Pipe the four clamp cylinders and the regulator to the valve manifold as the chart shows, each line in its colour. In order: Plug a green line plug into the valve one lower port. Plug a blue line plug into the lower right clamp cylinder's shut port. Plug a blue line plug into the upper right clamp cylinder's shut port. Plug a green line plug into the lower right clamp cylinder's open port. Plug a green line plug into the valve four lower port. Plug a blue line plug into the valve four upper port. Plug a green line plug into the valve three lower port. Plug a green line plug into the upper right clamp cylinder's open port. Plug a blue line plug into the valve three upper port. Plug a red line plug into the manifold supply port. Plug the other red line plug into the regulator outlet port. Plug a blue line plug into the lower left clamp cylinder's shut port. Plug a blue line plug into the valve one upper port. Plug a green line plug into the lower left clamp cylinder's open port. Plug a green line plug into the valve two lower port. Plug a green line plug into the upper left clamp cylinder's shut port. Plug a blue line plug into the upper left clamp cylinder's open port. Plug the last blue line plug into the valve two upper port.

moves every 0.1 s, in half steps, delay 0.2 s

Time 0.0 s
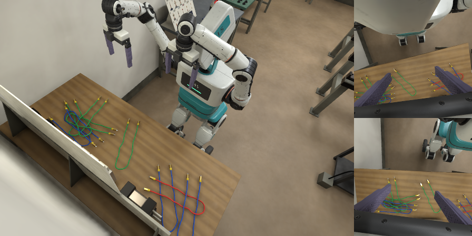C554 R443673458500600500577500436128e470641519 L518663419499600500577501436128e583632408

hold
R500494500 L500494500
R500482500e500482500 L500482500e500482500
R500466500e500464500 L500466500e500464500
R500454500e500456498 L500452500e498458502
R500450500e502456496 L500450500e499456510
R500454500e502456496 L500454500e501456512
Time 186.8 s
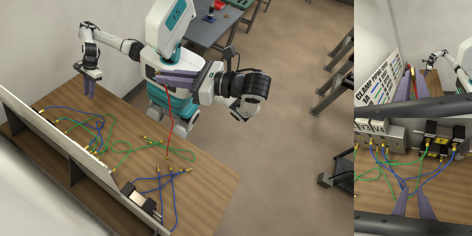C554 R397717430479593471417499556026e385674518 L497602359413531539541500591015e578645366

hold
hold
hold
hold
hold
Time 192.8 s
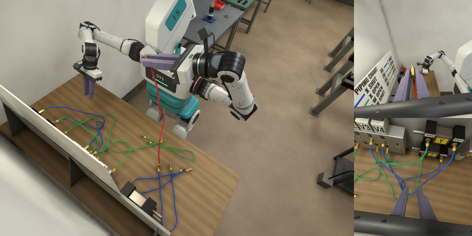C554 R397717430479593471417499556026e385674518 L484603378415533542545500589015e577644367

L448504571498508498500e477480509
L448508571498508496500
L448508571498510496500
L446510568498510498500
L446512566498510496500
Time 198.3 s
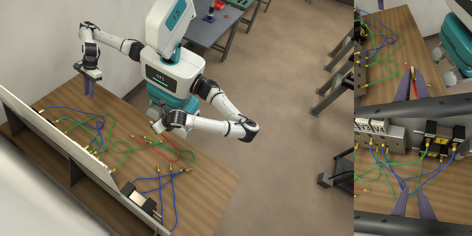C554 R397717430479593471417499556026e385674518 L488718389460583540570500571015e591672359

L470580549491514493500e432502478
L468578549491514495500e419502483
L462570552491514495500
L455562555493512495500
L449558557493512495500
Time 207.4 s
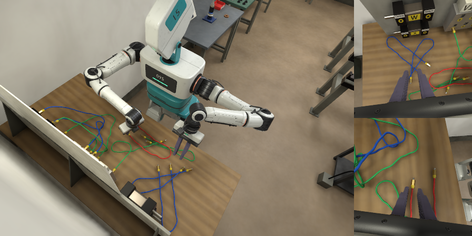C554 R453759400479595524574500567026e412685434 L522718346480593471417500556026e609669372

hold
hold
R495512506
R490524513
R486538519498502498500
R481548522
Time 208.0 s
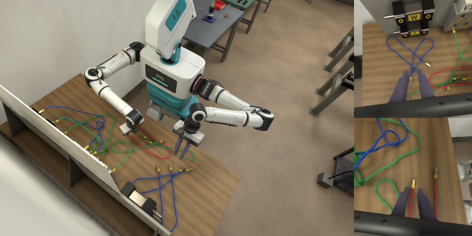C554 R452761401478595524573500568026e411686435 L522718346480593471417500556026e609669372

R484546516
R493536509
R498524502
R500516500
R500508500
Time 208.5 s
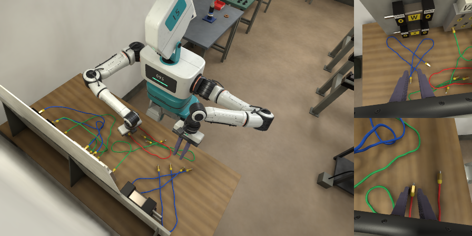C554 R449772405480595523574499567026e408692437 L522718346480593471417500556026e609669372

hold
R500500500500500500474
hold
hold
hold
hold
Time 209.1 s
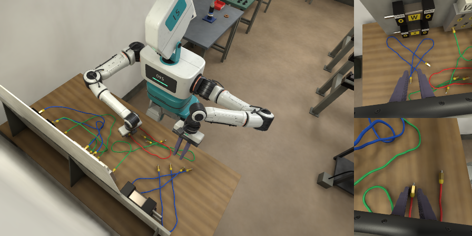C554 R449774405480595523574499567017e408692437 L522718346480593471417500556026e609669372

hold
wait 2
R500490500500502500500
R500476500
R498458502504506502500
R498440502506510505500
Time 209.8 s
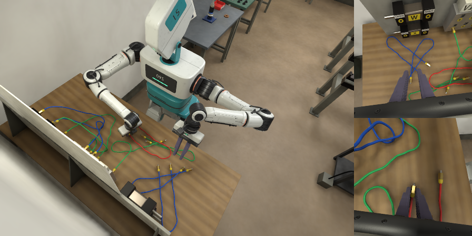C554 R449771405480595523575499567015e407691438 L522718346480593471417500556026e609669372

R502422500507516505500
R506410501507522505500e515442490
R512404497509532507500e523426489
R519400494511542507500e534426486
R527398489511552505500e538432488
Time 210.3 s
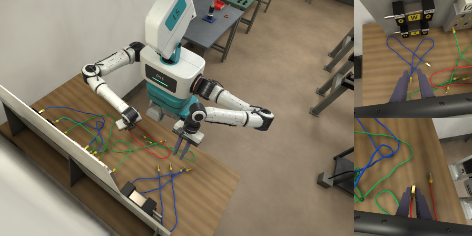C554 R450749405481592533586500551015e411677435 L522718347480593471417500556026e609669372

R534396486512558503500e539432492
R534400486512562501500e537440494
R532404486512564501500e532444502
R528412483510566499500e523452507
R526418481508568499500e511464511
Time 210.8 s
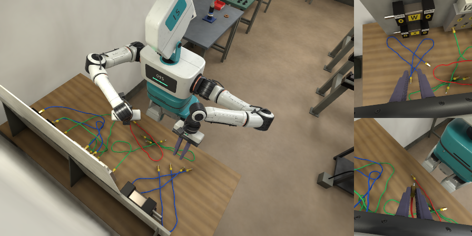C554 R459722401501587549600500498015e421660434 L522718346480593471417500556026e609669372

R523422478506570497500e496474516
R519428478504572496500e485476522
R515436478504572496500e476474532
R508444479502572496500
R496458481500572498500
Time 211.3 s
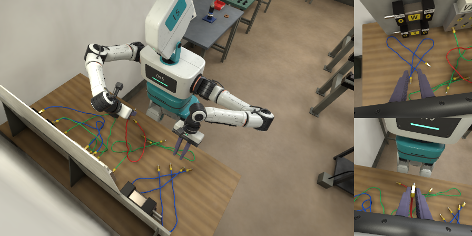C554 R464702396532584543581500441015e421653437 L522718346480593471417500556026e609669372

R485474486500572500500
R475486487500572502500
R467496490500572504500
R461502491500572504500
R457506491500572504500
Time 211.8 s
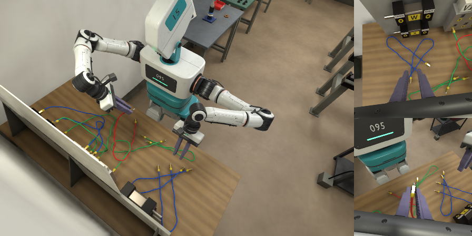C554 R460694391553584509518500402015e406645458 L522718346480593471417500556026e609669372

R451514492499572506500e478478584
R444524496501572506500e487476581
R440536499503572506500e492480574
R433548502505572507500
R429554504505572507500e492496551
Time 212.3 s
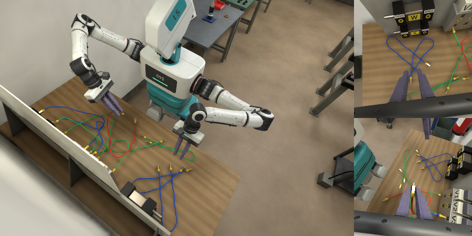C554 R446700390543587475450500413015e399640480 L522718347480593471417500556026e609669372

R429554504507572507500e488508539
R429556504507572507500e487514523
R427560504509572505500e487514511
R427564504510572503500e488516497
R429564504510572503500e488520485
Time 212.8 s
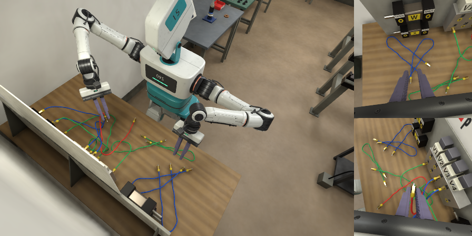C554 R428714391518590461409500458015e397641489 L522718347480593471417500556026e609669372

R437550503510566503500e486526480
R445530502508558501500e486528478
R454496499506548501500e492516485
R462468496504538500500
R467460490502536500500
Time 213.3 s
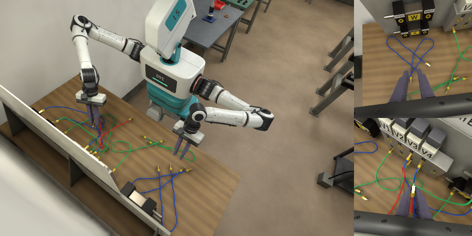C554 R410725391492594466402500521015e393648485 L522718346480593471417500556026e609669372

R465468486502538500500
R464500484502536500500
R468532484500530500500
R479562490500518500500e487532476
R491578495500508500500e480542482
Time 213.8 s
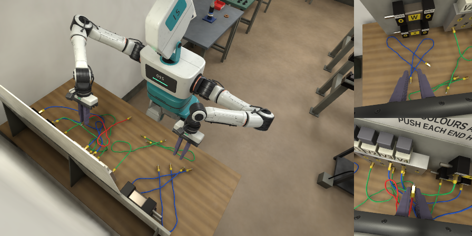C554 R400723388482594472415499552015e396646478 L522718346480593471417500556026e609669372

R496586498e484540482
R498586498e480550484
R497578494e482548484
R493566489498500500500
R491546487
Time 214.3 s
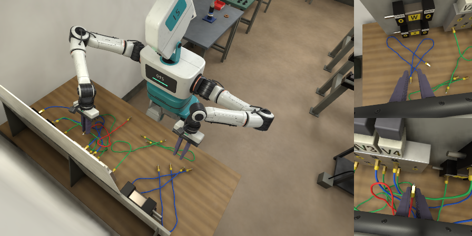C554 R399743386481594473417499555015e391656474 L522718346480593471417500556026e609669372

R491528487
R491514489
R493504491
hold
hold
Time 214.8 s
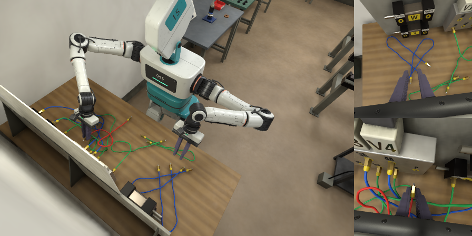C554 R396752383481594472417500556015e390662470 L522718346480593471417500556026e609669372

hold
R495500491
R490502481500502500500
R483502474
R479502469500502498500
R481502472
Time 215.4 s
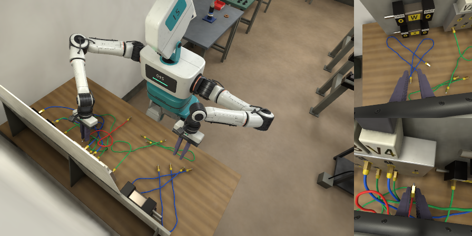C554 R395752381481594472417500556015e391663468 L522718347480593471417500556026e609669372

R485500476
R486498478
R486496480
R486496478
R486496478
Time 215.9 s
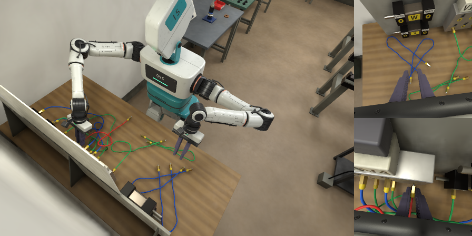C554 R391753374482595474418500557015e392666462 L522718347480593471417500556026e609669372

R488496483
hold
R495498493
R498500498
R500500500
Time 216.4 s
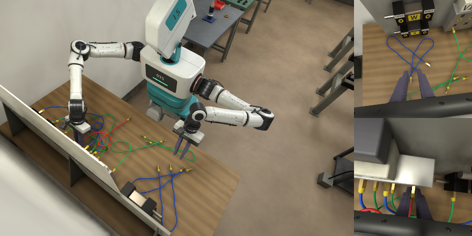C554 R390753373483595475418500557015e392666461 L522718347480593471417500556026e609669372

hold
hold
R500500498500500500511
hold
hold
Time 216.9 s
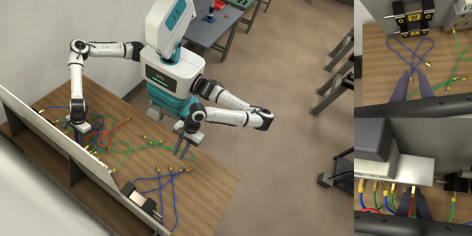C554 R390753373482595473418500557015e392666462 L522718346480593471417500556026e609669372

hold
R500500502
R502492504
R503480506
R509464513
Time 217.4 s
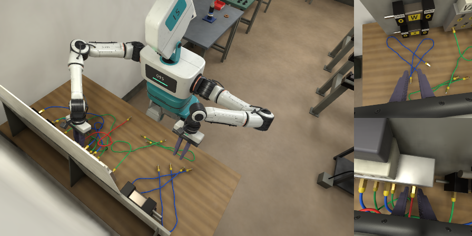C554 R390752373482595473417500556026e392666462 L522718346480593471417500556026e609669372

R512450519e501468522
R516436522e505458527
R519426526e503462530
R519422528500500500500e502466534
R519424528500498500500
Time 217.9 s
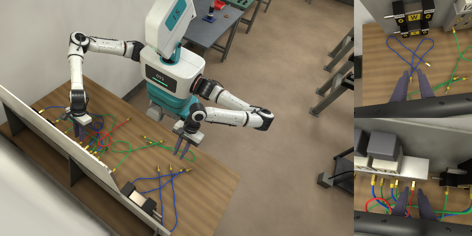C554 R394737378482594473418500557026e392657469 L522718346480593471417500556026e609669372

R521436527502488500500
R525450525502476500500
R529466527502462500500
R533480528500448500500
R537494528500438498500
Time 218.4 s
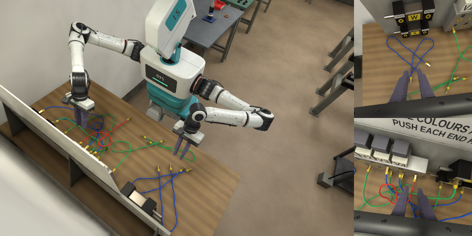C554 R399722385485594470411500545026e392652477 L522718346480593471417500556026e609669372

R537500528502434498500
R537506528502432500500e487520529
R539510529500430500500e487522525
R539518531500430498500e488528519
R537528532502432498500e488528513
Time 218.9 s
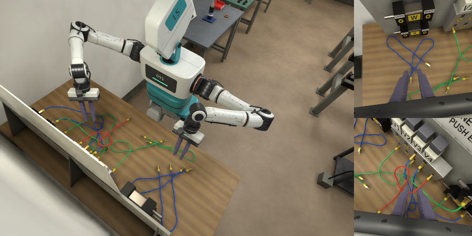C554 R411721394506594468402499479026e387658489 L522718346480593471417500556026e609669372

R537534532500430500500
R538538535500430500500
R536542534500432500500
R534542534500430500500
R536542536502430500500
